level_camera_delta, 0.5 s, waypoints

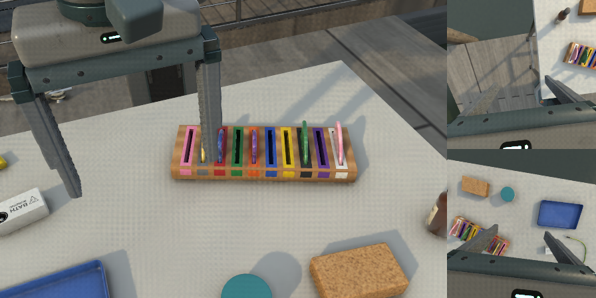R -89 288 279, 0 100 0, -95 0 -33, 128. L 404 237 575, 0 100 0, -95 0 -32, 128. Camera 1307, -2 70 72, 100 3 0

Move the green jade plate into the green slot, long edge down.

R519503518500505500468 L500500500
